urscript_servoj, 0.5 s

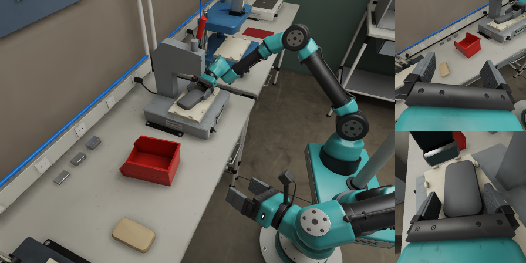R joints 17 38 95 -109 -52 -132, 751 -278 125, 48 81 -35, 86 -51 -1, 90. L joints 21 -1 106 75 50 42, 523 369 330, 80 -57 -17, -58 -67 -47, 94. Camera 585 726 910, 11 -68 -72, -99 -16 0
servoj([0.2953, 0.6596, 1.6592, -1.9043, -0.9146, -2.2956]) # right
rq_move(11) # right
servoj([0.3721, -0.0166, 1.8430, 1.3045, 0.8680, 0.7376]) # left
rq_move(0) # left

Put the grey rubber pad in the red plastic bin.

rq_move(87) # right
